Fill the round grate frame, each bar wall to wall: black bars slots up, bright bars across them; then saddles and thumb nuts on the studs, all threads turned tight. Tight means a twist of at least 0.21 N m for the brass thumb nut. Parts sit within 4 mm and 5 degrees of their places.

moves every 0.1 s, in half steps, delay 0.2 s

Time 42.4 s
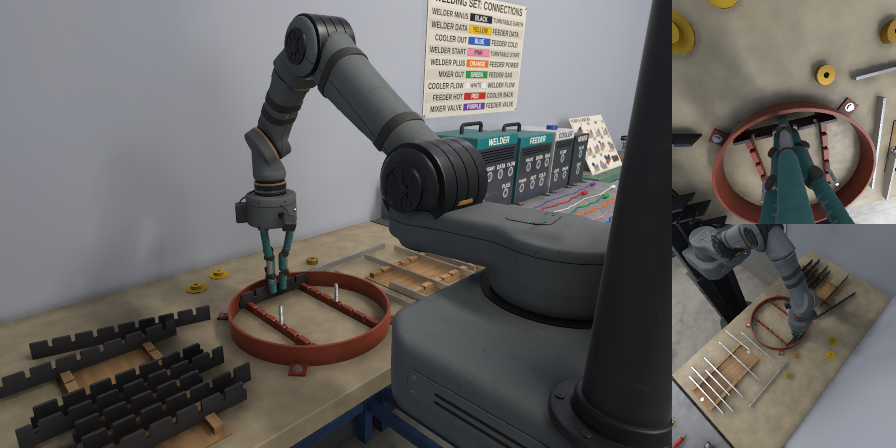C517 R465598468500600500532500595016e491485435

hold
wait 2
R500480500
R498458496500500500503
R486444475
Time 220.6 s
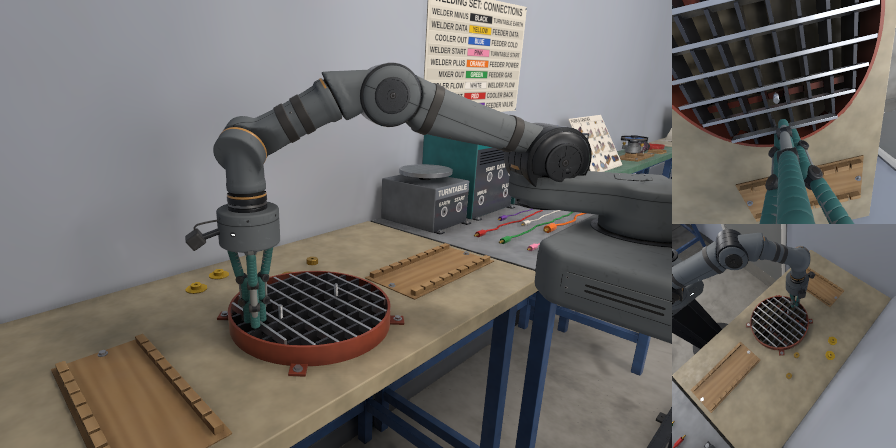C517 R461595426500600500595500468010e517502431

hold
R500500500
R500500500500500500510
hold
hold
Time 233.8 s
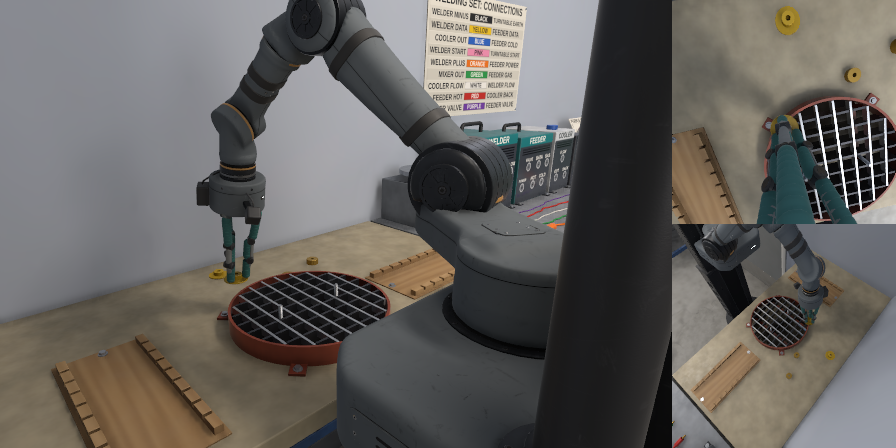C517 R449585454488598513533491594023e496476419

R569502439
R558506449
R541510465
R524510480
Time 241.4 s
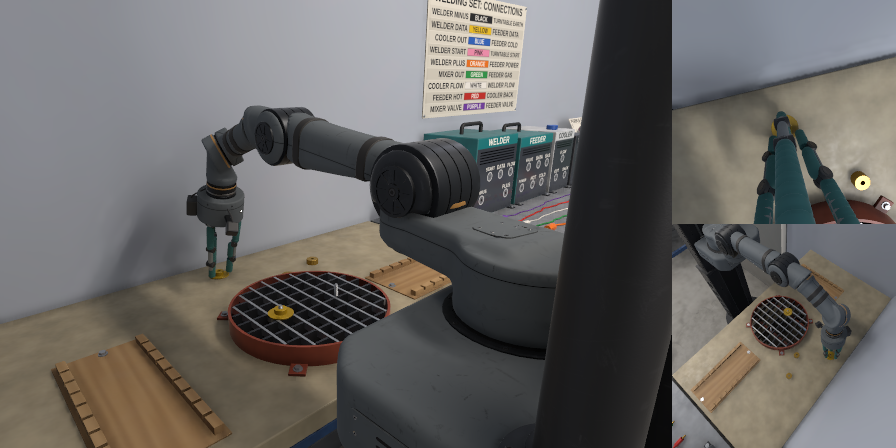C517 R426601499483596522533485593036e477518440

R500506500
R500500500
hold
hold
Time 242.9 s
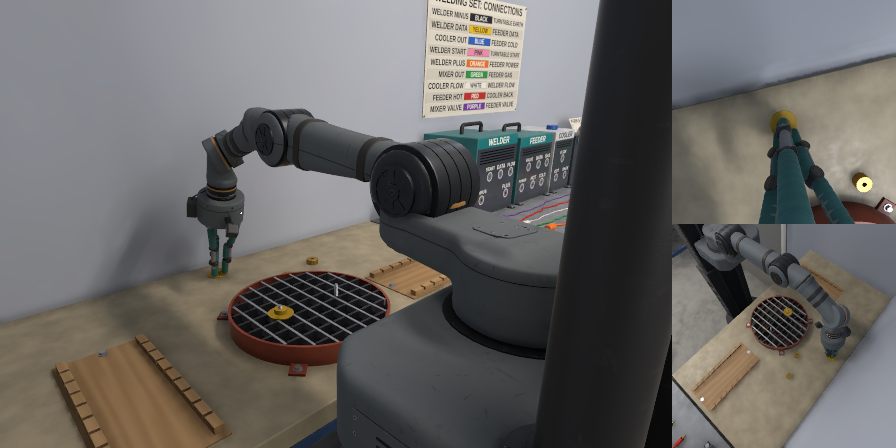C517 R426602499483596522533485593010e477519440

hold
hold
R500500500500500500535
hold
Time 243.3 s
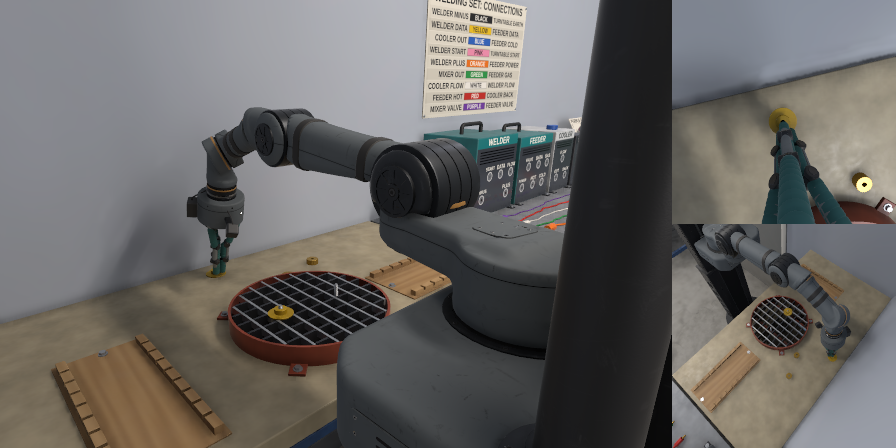C517 R426602499483596522533485593002e477519440

hold
hold
hold
hold
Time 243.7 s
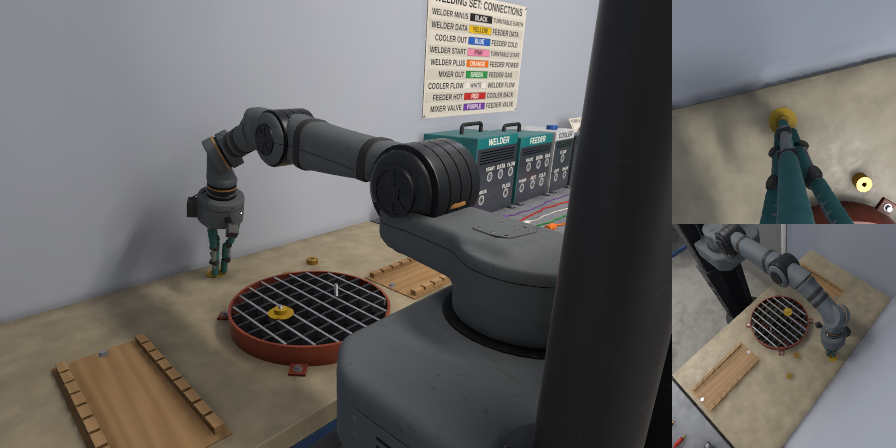C517 R426602499483596522533485593014e477519440

hold
hold
hold
hold
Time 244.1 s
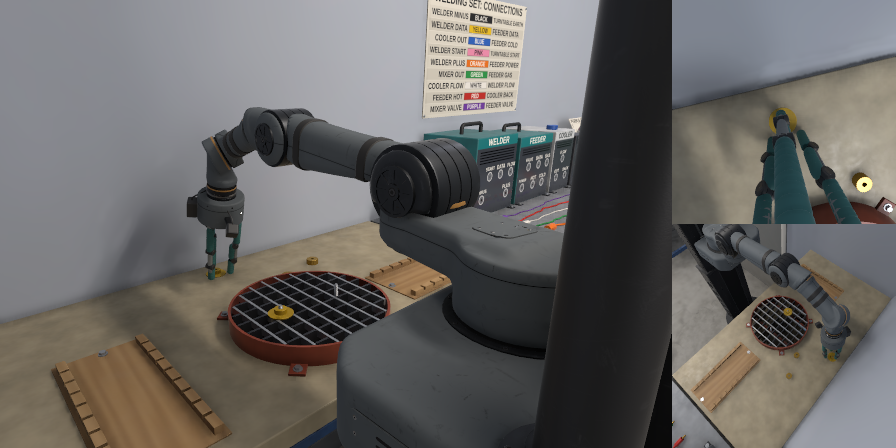C517 R426602499483596522533485593041e477519440

R492496511502504504500
R482494519506506508500
R481498520509506509500
R483500517508506507500
R493500512
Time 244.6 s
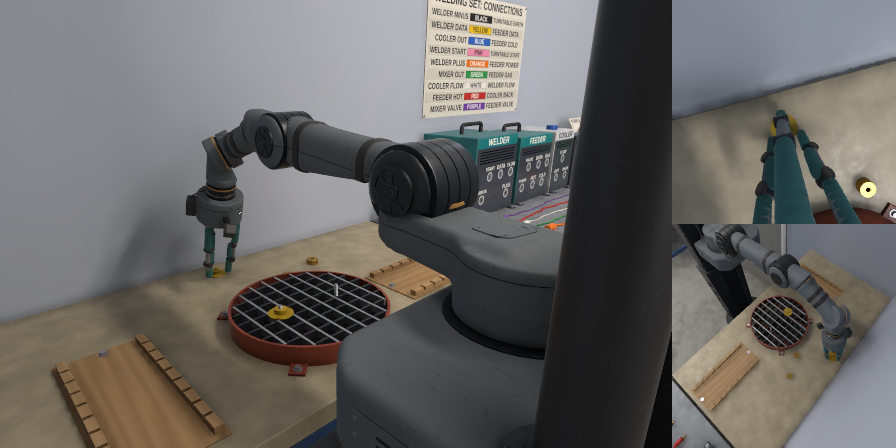C517 R424601502480595525537483592041e477520440

R496500506501500502500
hold
R500500500501500502460
hold
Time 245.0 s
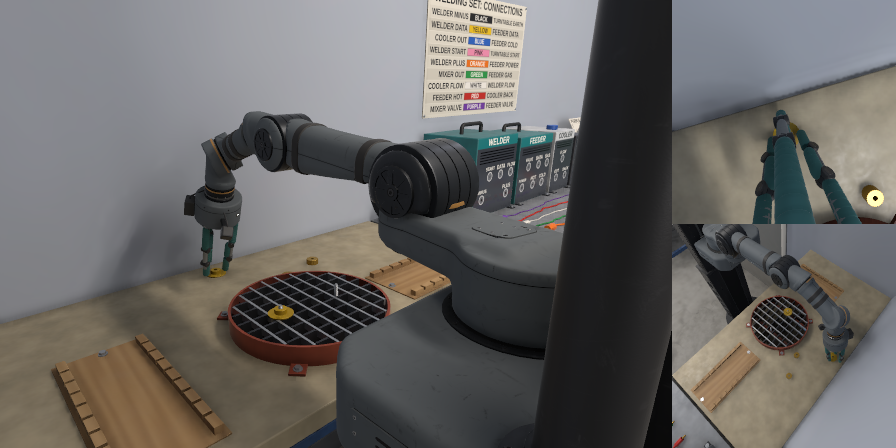C517 R422601504478594528539482590041e477521440

R502500499500500500500
hold
hold
hold
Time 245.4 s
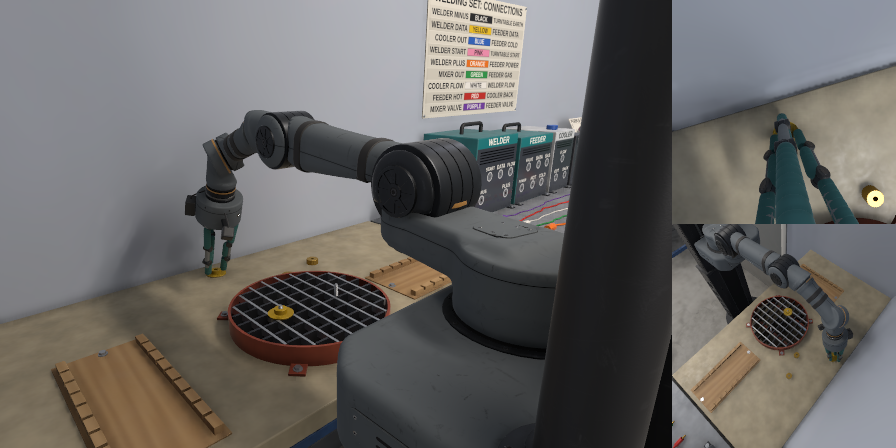C517 R422601504478593528539482590029e477520440

hold
hold
hold
hold
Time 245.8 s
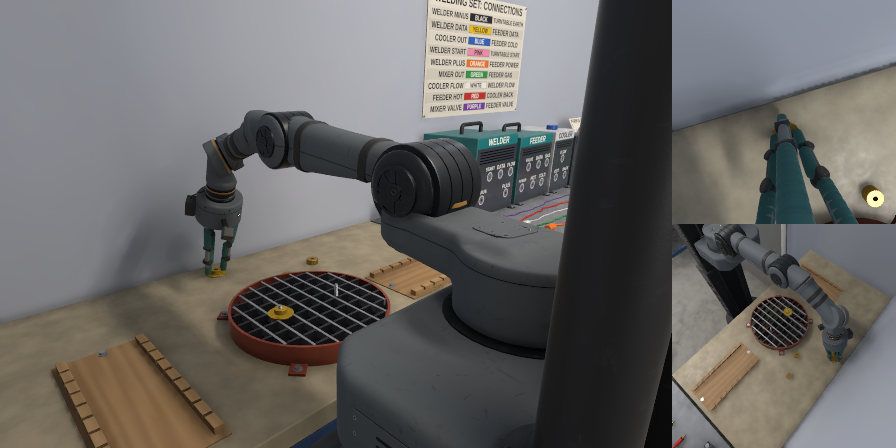C517 R422601504478593528539482590028e477520440

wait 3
R500478500
R500452500
R510426493499498498500
R520418486499496498500
R543442473500490500500
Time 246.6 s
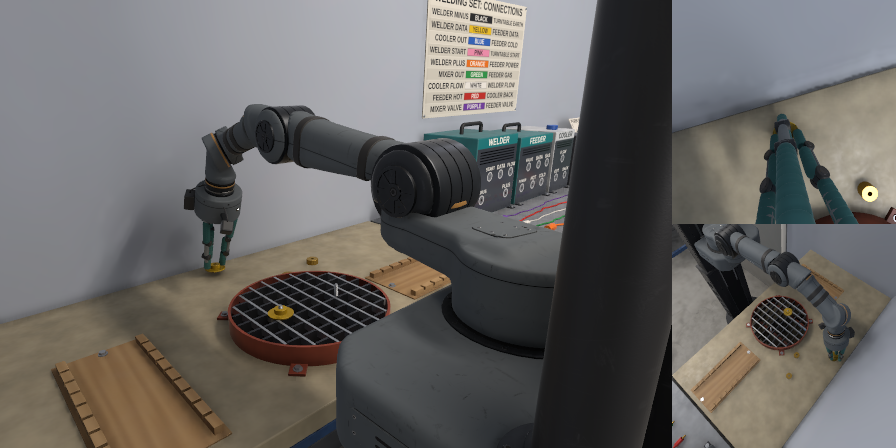C517 R422596504477593528539482590028e478517440

R564478461498482501500
R578494455498478501500
R586498447497476499500
R587500441497476499500
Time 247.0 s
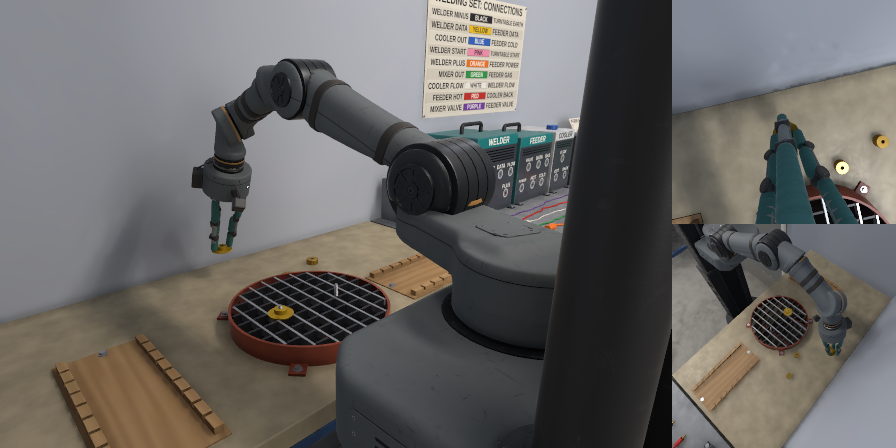C517 R430584498475593527532481593028e487498437

R590502442496476497500
R591502444496474497500
R591502444496474500500
R590500442496476500500
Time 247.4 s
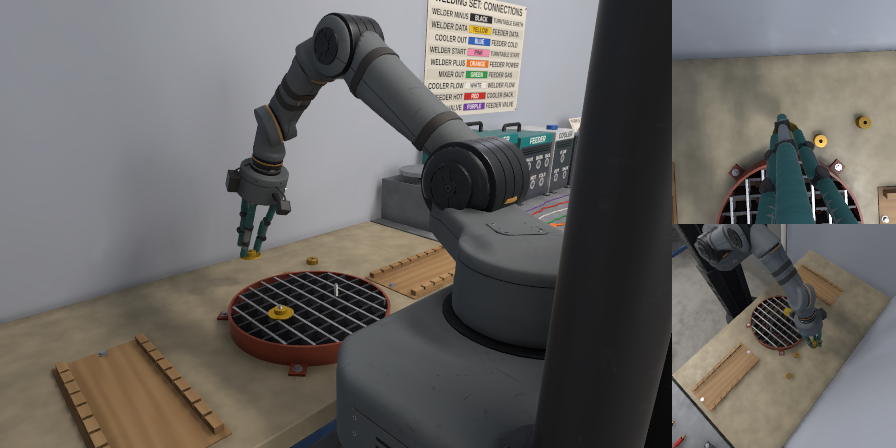C517 R449584487471593523514481597028e504483433

R590500442497474499500
R588502443497474499500
R588502443497476499500
R586500447497476499500
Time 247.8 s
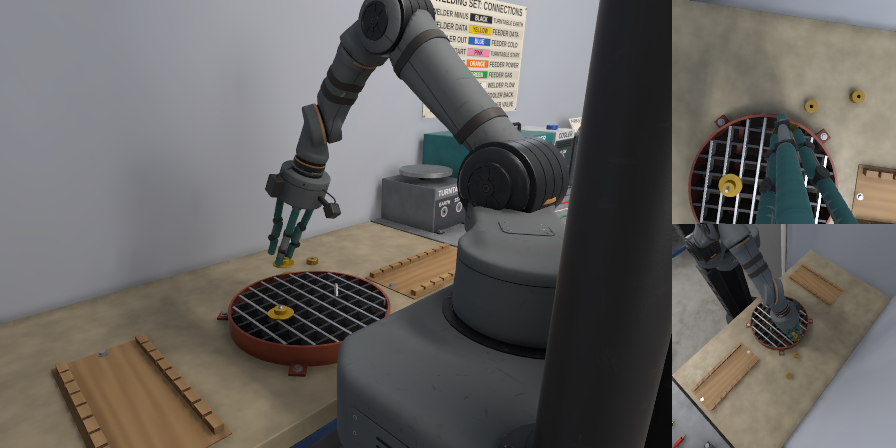C517 R469584474467593517496481598028e522476428

R581500451497478499500
R566506458497482499500
R544512471498486501500
R524512485498492501500
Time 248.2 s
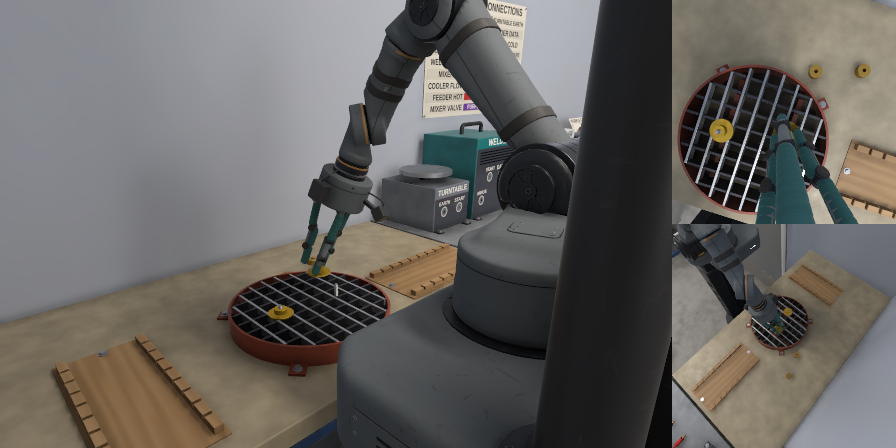C517 R488584462466593511479481596028e538472422

hold
R502502499499498498500
hold
hold
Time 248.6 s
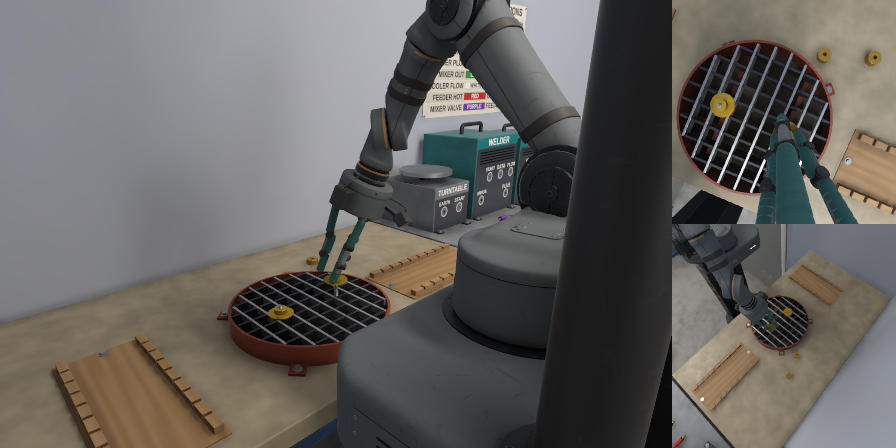C517 R494586458464593508472482594028e543473420

hold
R500498500
hold
hold
hold
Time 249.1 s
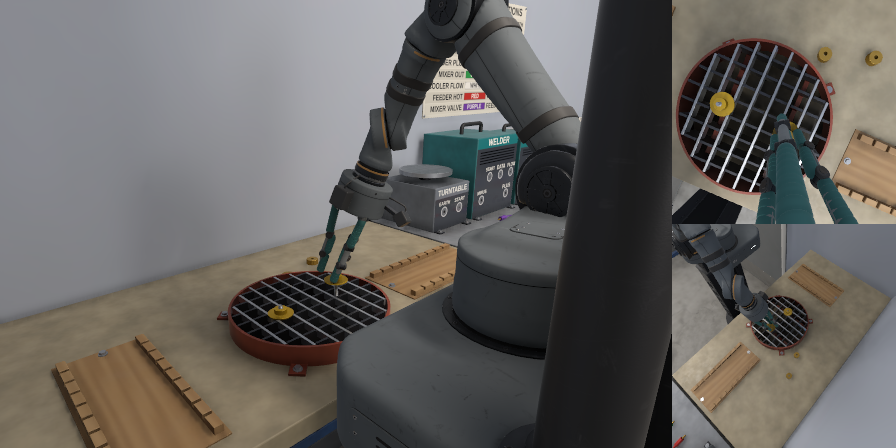C517 R495586458465593507472482594028e542473421

R500502500
hold
R500504500
R500508500
R500510500
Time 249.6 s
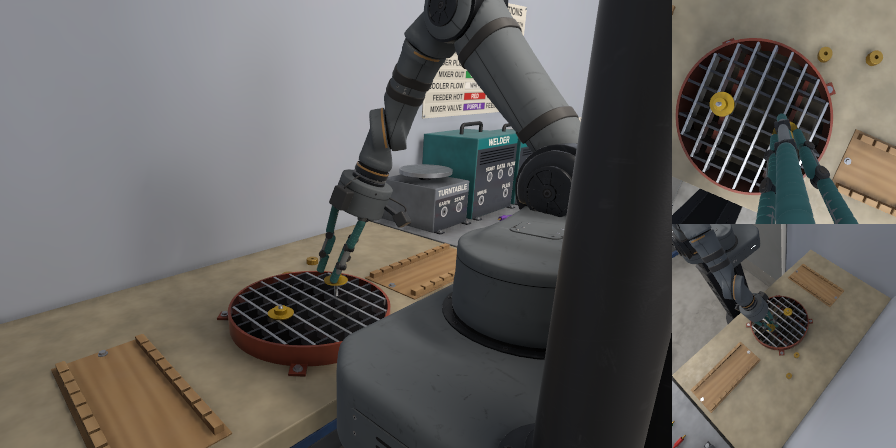C517 R495586458465593507471482594028e542473421

R501510502
R503510501
R500508500
R500508500
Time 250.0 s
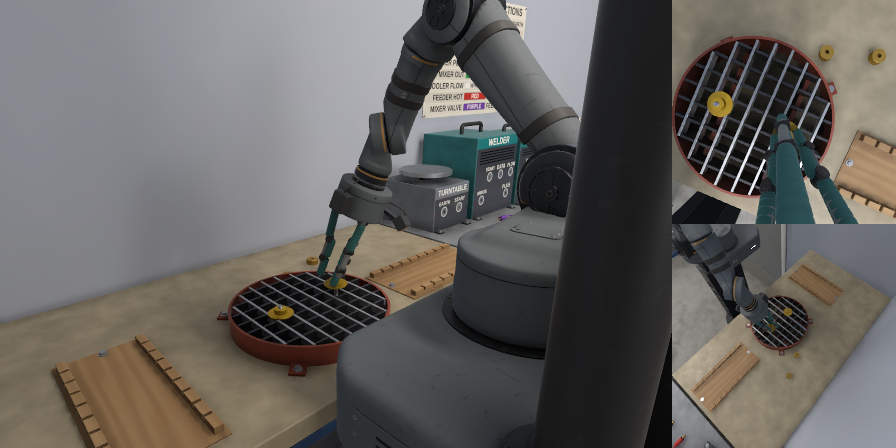C517 R495588458465594507471482594028e542474422

R500510500
R500510500
R500508500
R500508500
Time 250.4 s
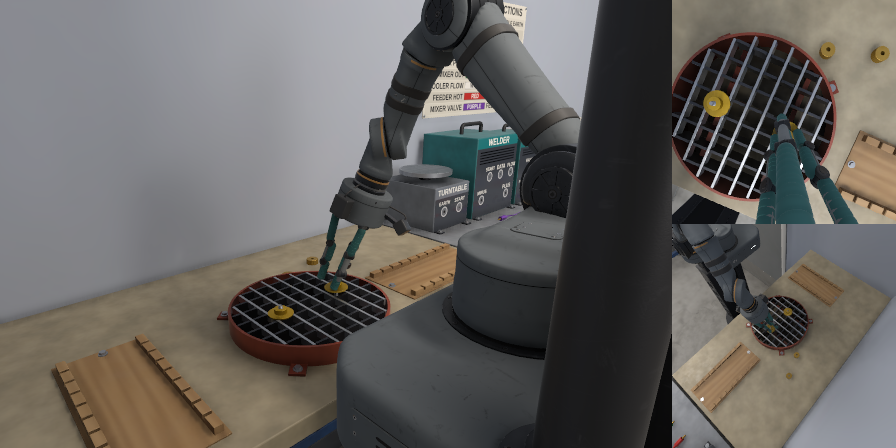C517 R495590458465593507471482594028e542476422

R500510500
R500508500
R500500500
hold
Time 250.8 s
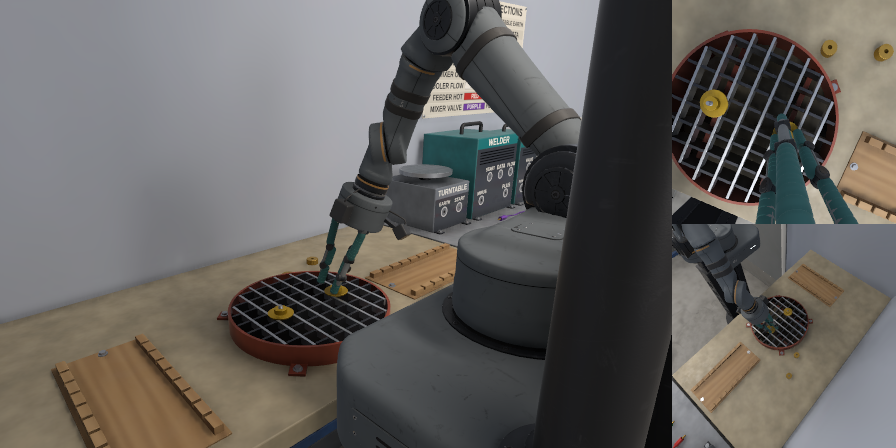C517 R495592458465593507472482594028e541477423

hold
hold
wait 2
R500500500500500500512
hold
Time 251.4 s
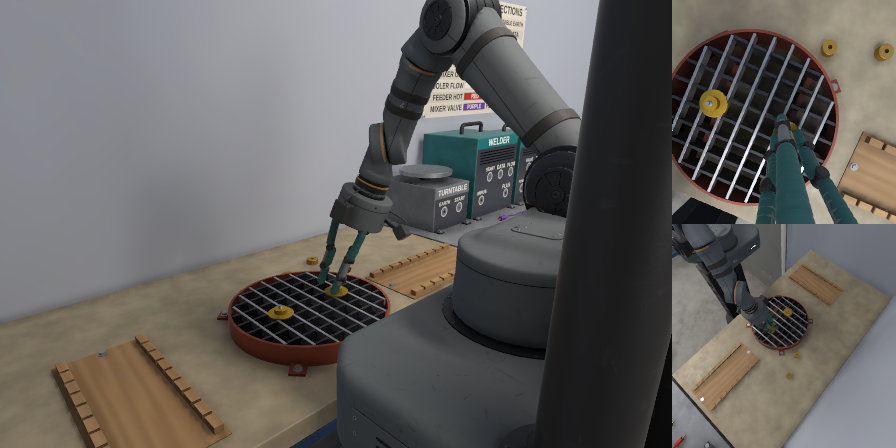C517 R495592458465593507472482594028e541477423

hold
hold
hold
hold
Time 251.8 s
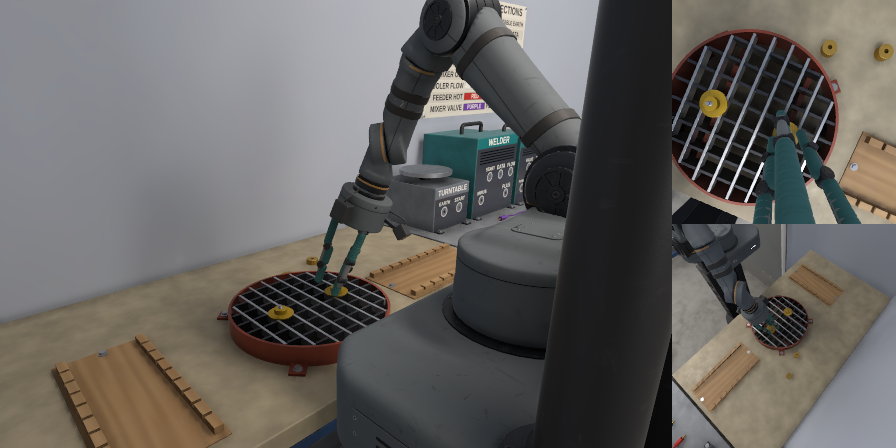C517 R495592458465593507472482594040e541477423

R497482504
R493466508
R485468520500490496503
R475478532501478488500
R468488544502472486500
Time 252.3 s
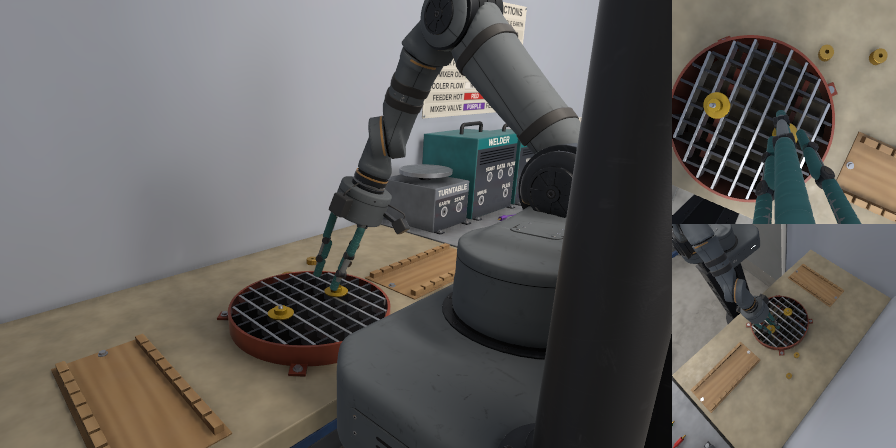C517 R494588459465593507471482594040e541475422

R464498550504472485500
R465502552504472485500
R462502551504472485500
R460502552504470485500
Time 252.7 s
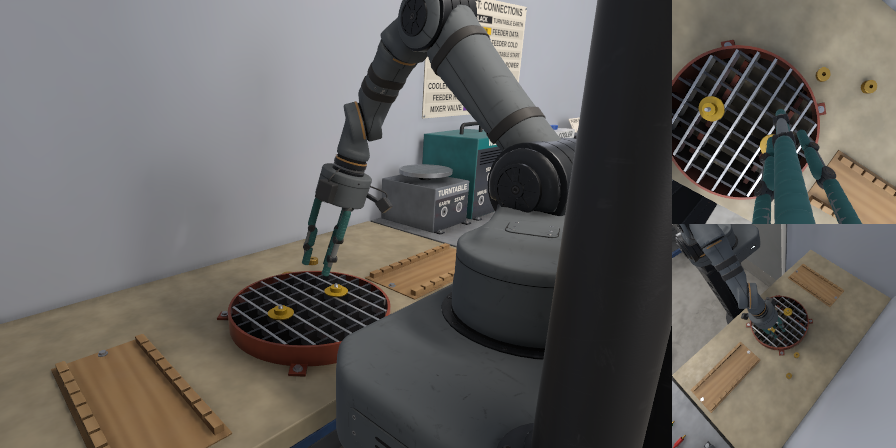C517 R488585468473596503452484586043e533476429

R460502552504470485500
R463500553504472485500
R463500553504472485500
R463502553504470485500
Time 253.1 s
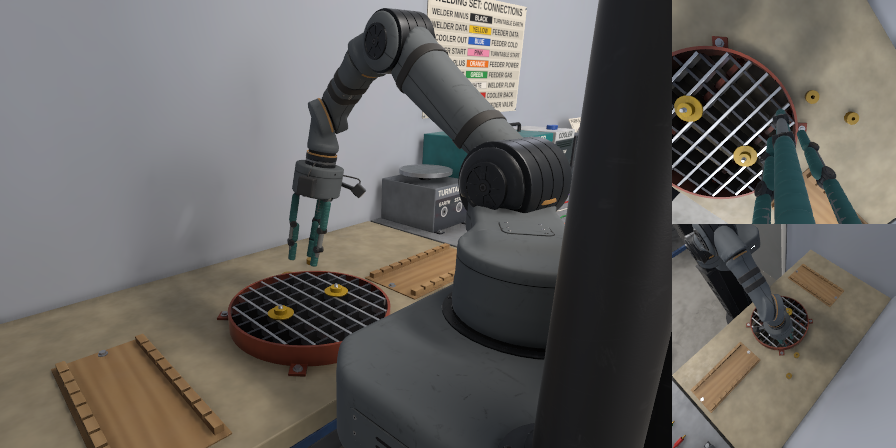C517 R479586479484599499432490573043e520484438

R464506550505470487500
R470518540506476489500
R477530531505482491500
R487534519
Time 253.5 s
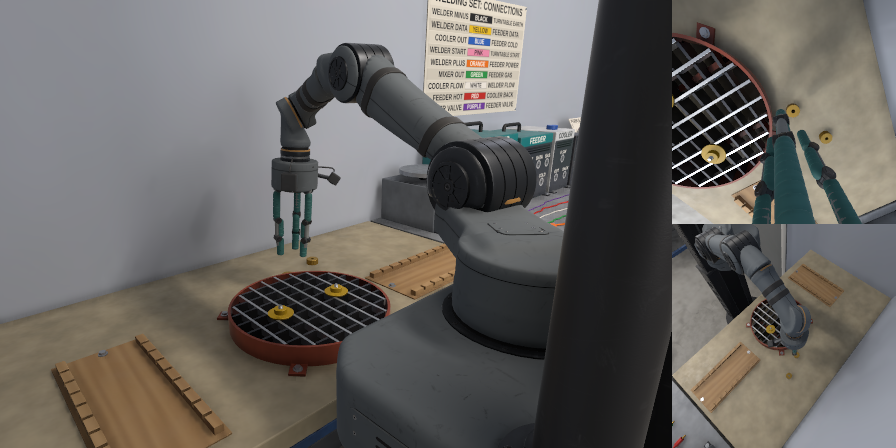C517 R471586491495600498417497556043e506495445

R493532510502498499500
R500520504
hold
hold
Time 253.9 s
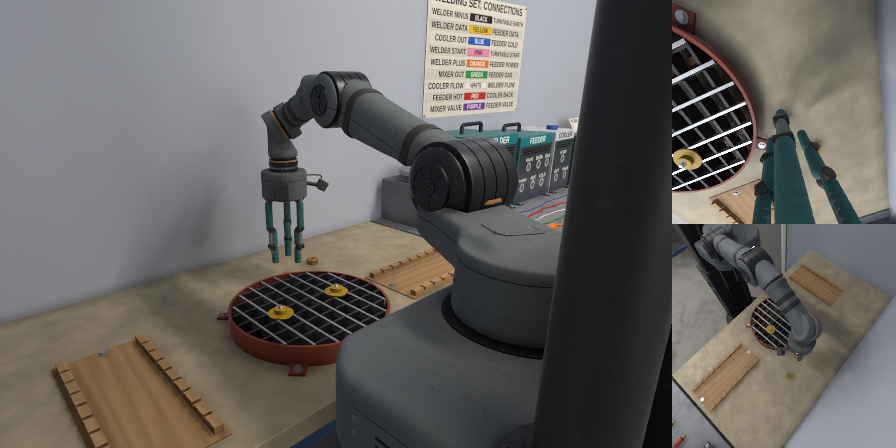C517 R468593495500600499413500548043e500505448

hold
hold
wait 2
R499512498
R500526496
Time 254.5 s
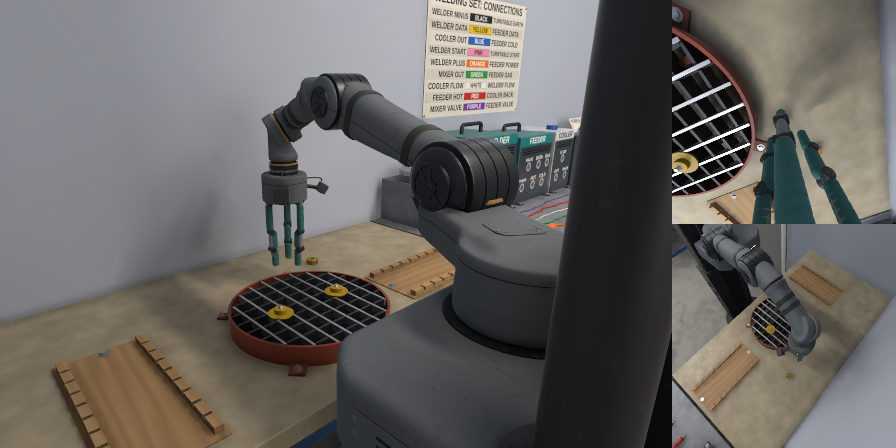C517 R468594495500600500413500549043e500505448

R500530496
R501528497
R499524498502498499500
R500520500
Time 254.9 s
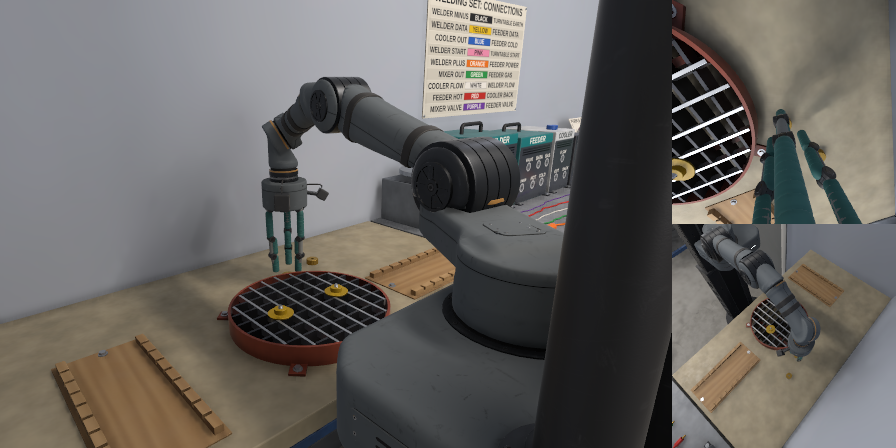C517 R468598495500600500413500549043e500507448

R500510500500500500500
hold
hold
R500500500500500500460
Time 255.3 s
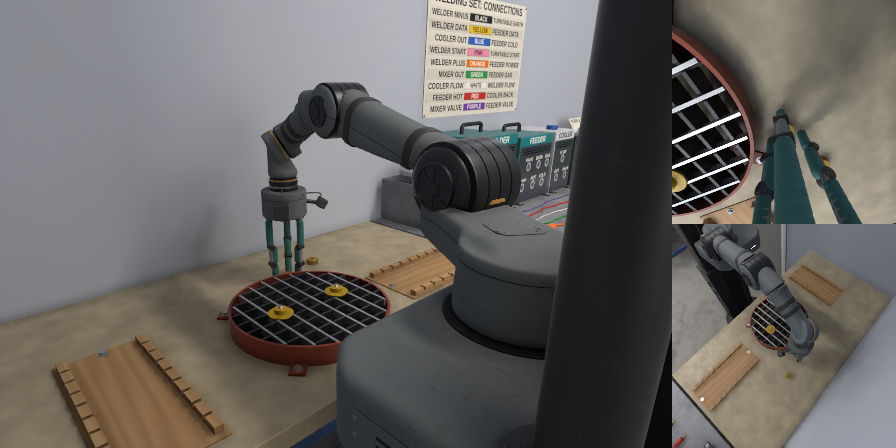C517 R468602494500600500412500548043e499509448

R500500500500500500460
R500500500500500500460
hold
hold
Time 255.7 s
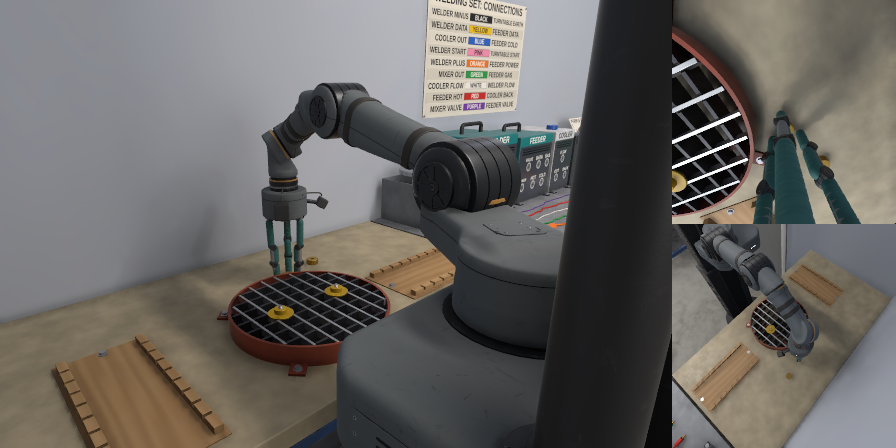C517 R468602494500600500412500548035e499509448

hold
hold
hold
R500480500
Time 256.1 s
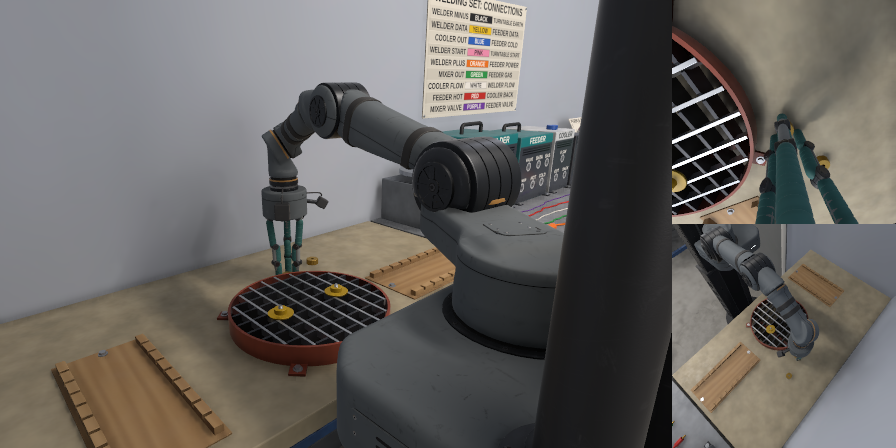C517 R468602494500600500412500548028e499509448

R500456500
R505430496
R511418486
R530440460499492498500
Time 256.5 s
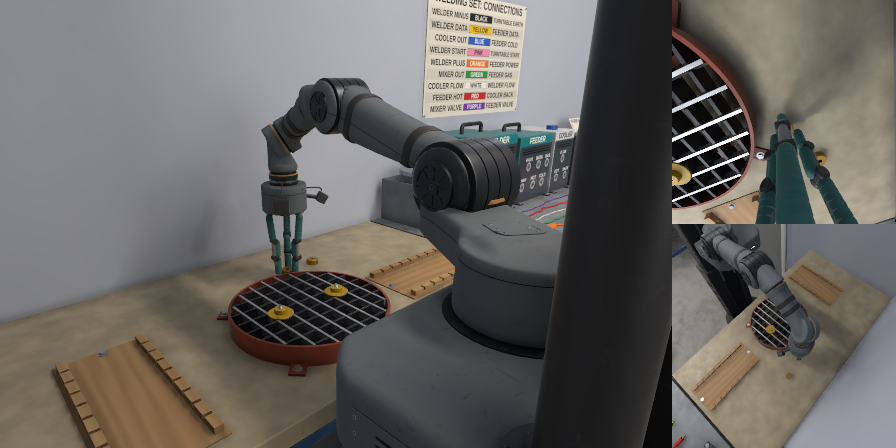C517 R468598494500600500412500548028e500506448

R549472435499484498500e552430460
R559490424498482501500
R565496421496484502500
R562500420497484499500
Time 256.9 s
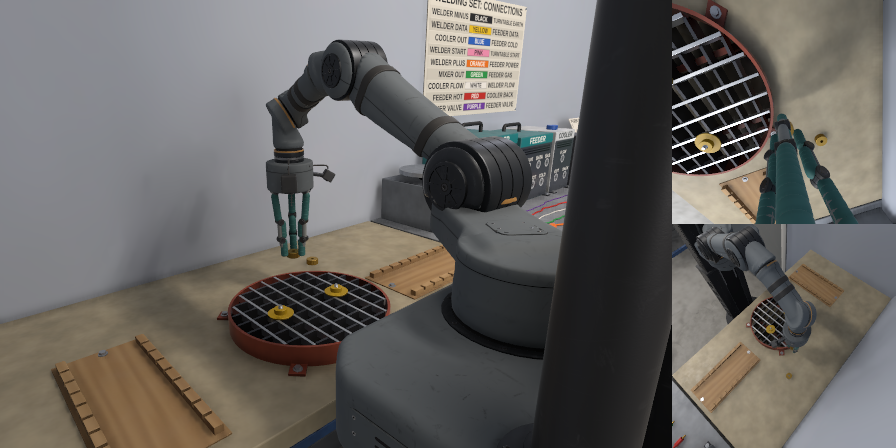C517 R474585486500600502409500542028e507491441

R558500422496484497500
R554500426497484499500
R549502435497486499500
R537506452497490499500
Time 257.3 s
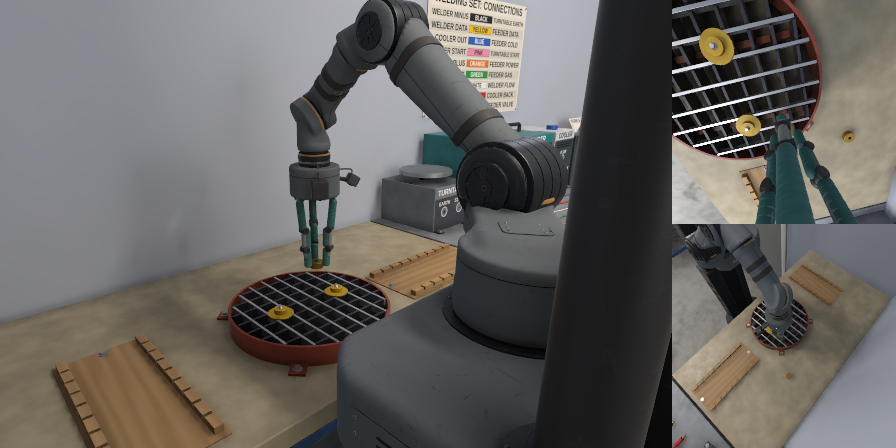C517 R488585469500600501405499531028e519479431

R522510472497494499500
R509508487
hold
R500500500
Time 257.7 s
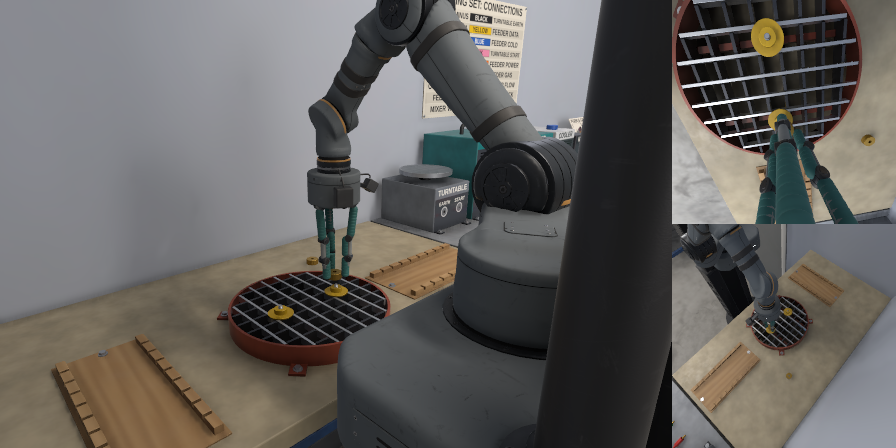C517 R496586458500600501403499523028e526474425

hold
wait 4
R500502500
R501506502
R501510502
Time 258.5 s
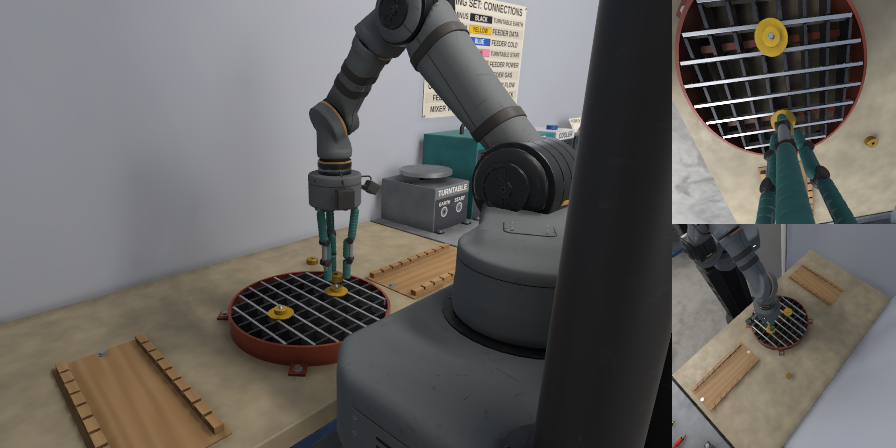C517 R496587458500600500403500523028e525474425

R501510502
R500508500
R499508498
R501506502500498500500
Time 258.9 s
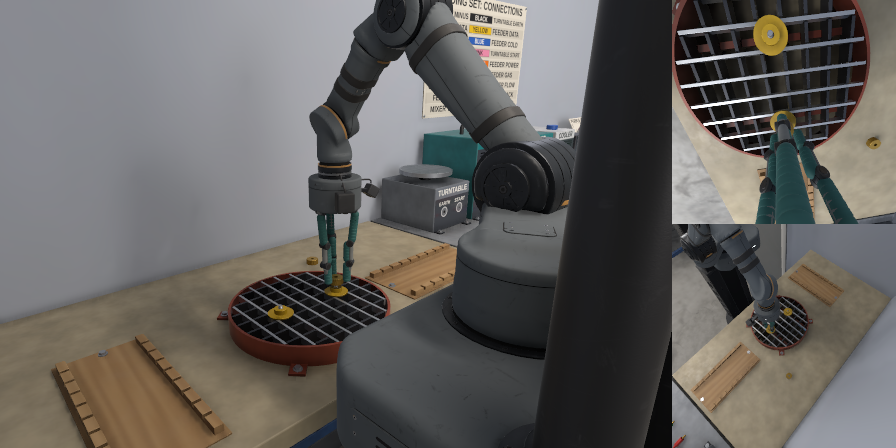C517 R496589458500600500403500523028e525475426

R500500500500500500500
hold
hold
hold
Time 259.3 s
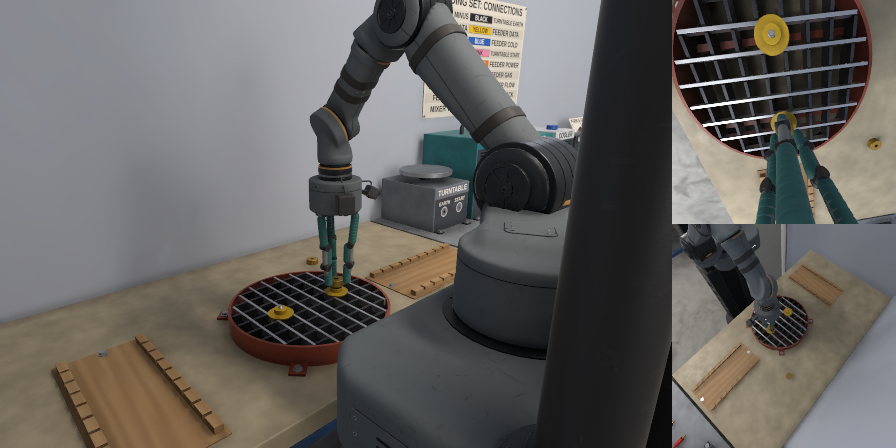C517 R496589458500600500403500523028e525475426

hold
hold
R501500502500542500500
R501500502500584500500
R499500503500598500500
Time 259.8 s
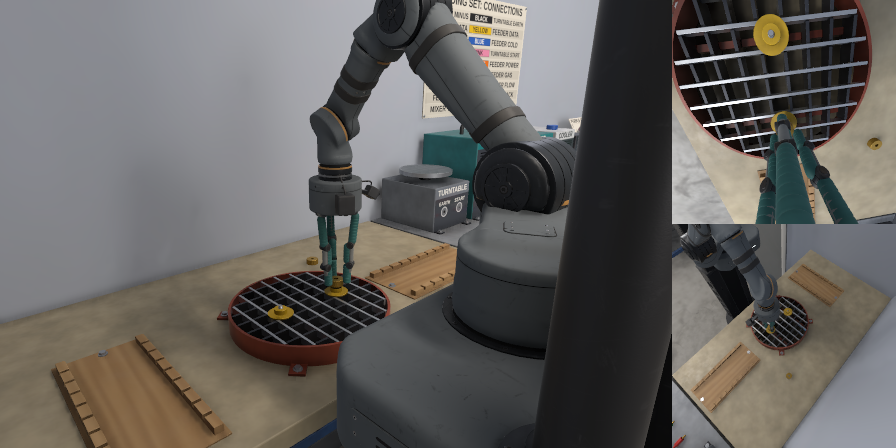C517 R496589458500600500404500527028e525475426

R498500501500600500500
R498500501500600500500
R501500502500602500500
R501500502500602500500
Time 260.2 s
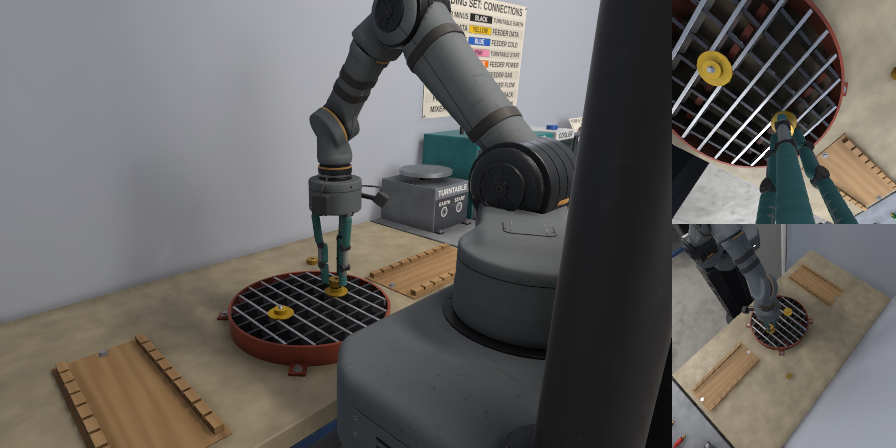C517 R496589458500600500449500586028e524474426

R498500501500600500500
R498500501500600500500e502502499
R498500501500602500500
R501500502500602500500
